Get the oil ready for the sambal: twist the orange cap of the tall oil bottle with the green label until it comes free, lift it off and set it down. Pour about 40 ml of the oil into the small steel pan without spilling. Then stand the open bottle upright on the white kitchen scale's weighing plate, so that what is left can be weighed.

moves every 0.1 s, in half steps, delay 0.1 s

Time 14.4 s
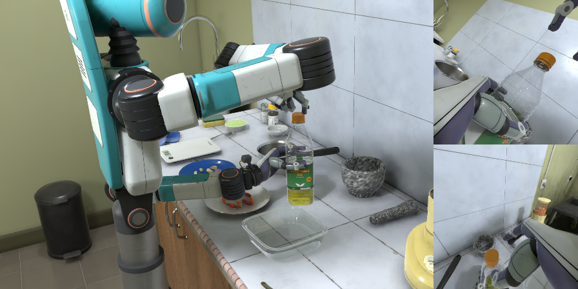C521 R544606593533583546581500442065t515508622i524587623m506588623r491532578l482532570e544559516 L550650600598504482482523404067t528494625i522407622m505415624r483420623l471398598e420655596

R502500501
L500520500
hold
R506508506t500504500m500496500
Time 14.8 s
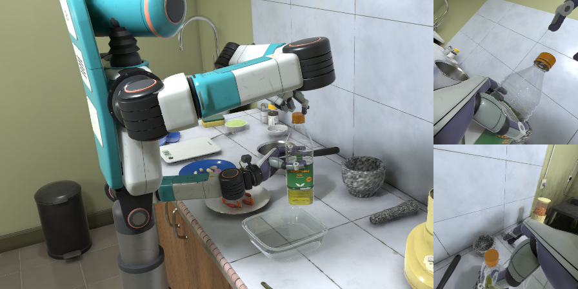C521 R544606593533583545581500442065t515508622i524587623m506588623r491532578l482532570e544559516 L550650600598504482482523404067t528494625i522407622m505415624r483420623l471398598e420655596

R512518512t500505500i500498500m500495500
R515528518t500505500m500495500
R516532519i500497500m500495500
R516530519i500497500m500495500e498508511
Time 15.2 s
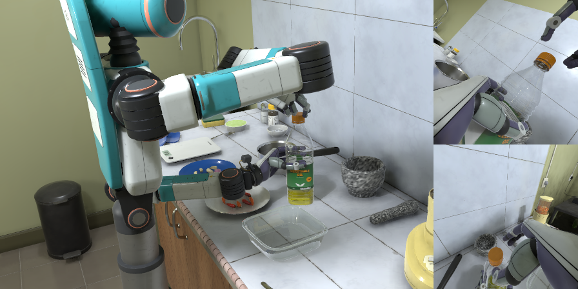C521 R546611596533583545581500442057t515512622i524585623m506583623r491532578l482532570e544561517 L550650600598504482482523404067t528494625i522407622m505415624r483420623l471398598e420655596

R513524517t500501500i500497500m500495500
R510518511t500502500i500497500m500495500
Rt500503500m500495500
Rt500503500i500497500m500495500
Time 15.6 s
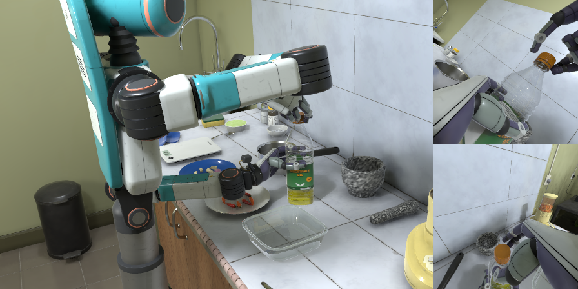C521 R548616599533583545581500442050t515514622i524582623m506576623r491532578l482532570e543563520 L550650600598504482482523404067t528494625i522407622m505415624r483420623l471398598e420655596

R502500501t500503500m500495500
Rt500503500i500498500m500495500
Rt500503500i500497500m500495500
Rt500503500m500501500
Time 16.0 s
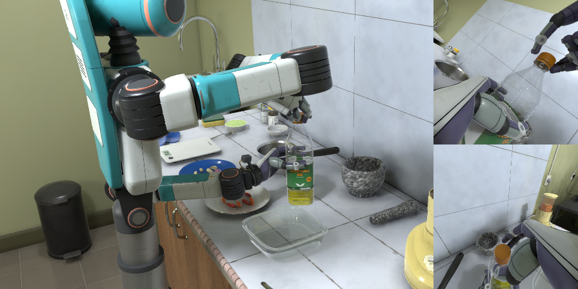C521 R548615599533583545581500442042t515518622i524579623m506571623r491532578l482532570e543563520 L550650600598504482482523404067t528494625i522407622m505415624r483420623l471398598e420655596

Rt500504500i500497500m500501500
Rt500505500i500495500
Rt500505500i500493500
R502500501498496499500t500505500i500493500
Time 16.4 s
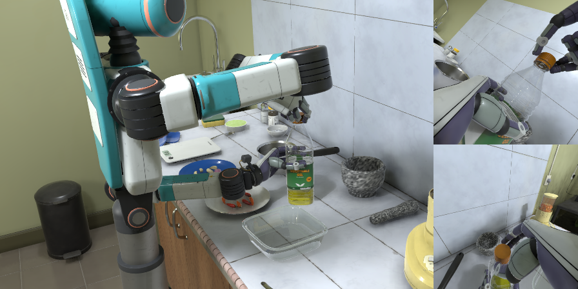C521 R548615599533583545581500442036t515523622i523574623m506572623r491532578l482532570e543563520 L550650600598504482482523404067t528494625i522407622m505415624r483420623l471398598e420655596

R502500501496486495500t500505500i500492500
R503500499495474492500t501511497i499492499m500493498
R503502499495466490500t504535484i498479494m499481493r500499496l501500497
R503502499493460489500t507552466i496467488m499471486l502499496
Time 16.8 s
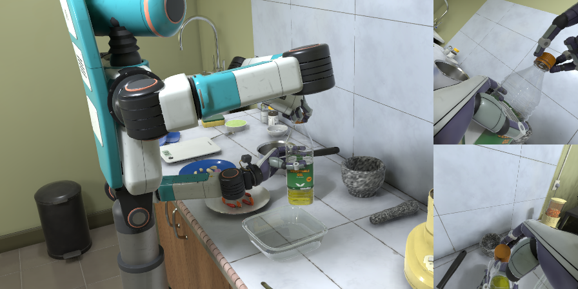C521 R548615599530583547589494454030t517525622i524571624m506570623r491532578l482532570e544562517 L550650600598504482482523404067t528494625i522407622m505415624r483420623l471398598e420655596

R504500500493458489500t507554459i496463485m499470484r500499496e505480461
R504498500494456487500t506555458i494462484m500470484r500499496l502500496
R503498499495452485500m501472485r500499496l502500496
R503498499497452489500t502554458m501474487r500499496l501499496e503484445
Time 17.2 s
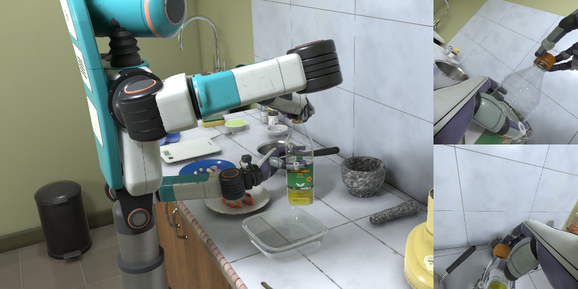C521 R549616599522583551598484485025t524527622i524570623m504565621r492530574l483531565e545559508 L550650601598504483482523404067t529493625i522407622m505415624r483420623l471398598e420655596

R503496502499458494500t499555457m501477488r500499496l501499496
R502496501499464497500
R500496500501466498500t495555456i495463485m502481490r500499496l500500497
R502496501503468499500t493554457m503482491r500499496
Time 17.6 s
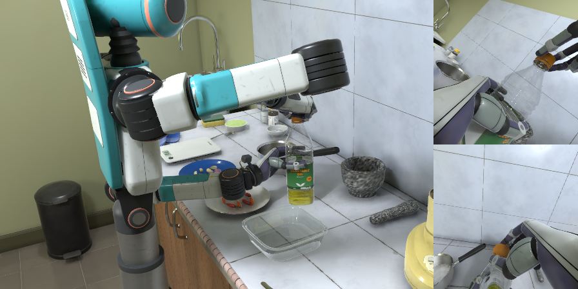C521 R549616599510583554597479514022t530528622i524569623m502560619r492529570l484530560e546557497 L550650601599504483483523404067t529493625i522407622m505415624r483420623l471398598e420655595

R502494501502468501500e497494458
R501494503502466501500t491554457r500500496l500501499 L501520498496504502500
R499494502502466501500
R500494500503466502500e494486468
